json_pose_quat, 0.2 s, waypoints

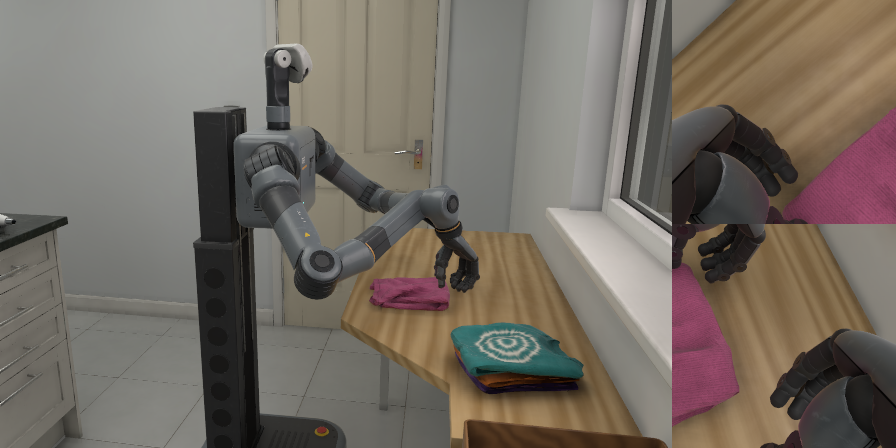R 518 -142 98, -21 -14 -97, 81 53 -25, 30, tips 17 23 123, 26 70 125, 6 71 125, -15 70 121. L 520 55 48, -35 1 -94, -93 6 35, 30, tips 17 -23 123, 26 -70 125, 6 -70 125, -15 -70 121. Base. Camera 420 -1523 614, -13 96 -26, 99 14 0
{"right": {"position": [0.518, -0.142, 0.098], "rotation": [0.059, -0.471, -0.873, 0.113], "gripper": 0.030, "thumb": [0.017, 0.023, 0.123], "index": [0.026, 0.070, 0.125], "middle": [0.006, 0.071, 0.125], "ring": [-0.015, 0.070, 0.121]}, "left": {"position": [0.520, 0.055, 0.048], "rotation": [0.127, 0.674, -0.717, -0.125], "gripper": 0.030, "thumb": [0.017, -0.023, 0.123], "index": [0.026, -0.070, 0.125], "middle": [0.006, -0.070, 0.125], "ring": [-0.015, -0.070, 0.121]}, "base": [0.000, 0.000, 0.000]}

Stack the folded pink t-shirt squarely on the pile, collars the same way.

{"right": {"thumb": [0.017, 0.024, 0.123], "middle": [0.006, 0.070, 0.125]}, "left": {"position": [0.520, 0.055, 0.043], "rotation": [0.127, 0.674, -0.717, -0.124], "thumb": [0.017, -0.024, 0.123], "middle": [0.006, -0.071, 0.125]}}
